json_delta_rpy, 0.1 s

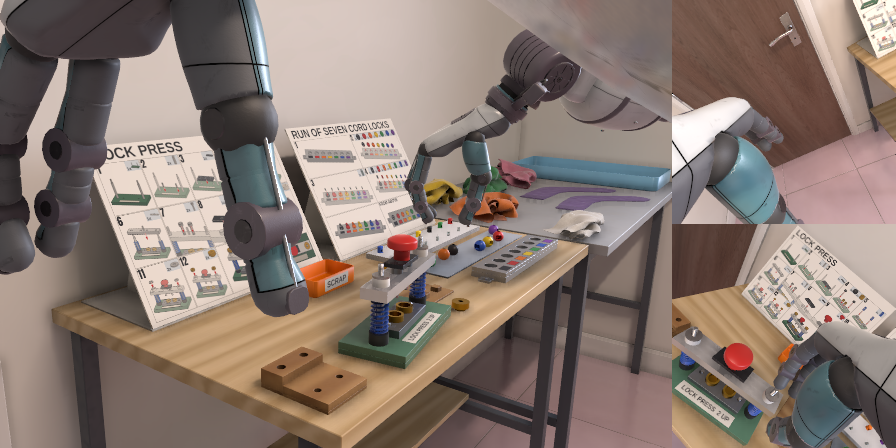R 675 -272 178, 1 0 -100, 99 15 1, 35, tips 21 30 153, 34 86 154, 9 86 154. L 598 428 307, 0 0 -100, -100 0 0, 119, tips 22 14 152, 30 -130 154, 6 -130 154. Base. Camera 396 625 387, 45 -86 -24, -88 -47 2

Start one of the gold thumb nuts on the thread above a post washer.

{"right": {"position": {"x": -3.0, "y": -14.3, "z": -17.4}, "rotation": {"roll": 0.0, "pitch": 0.0, "yaw": 1.0}}}
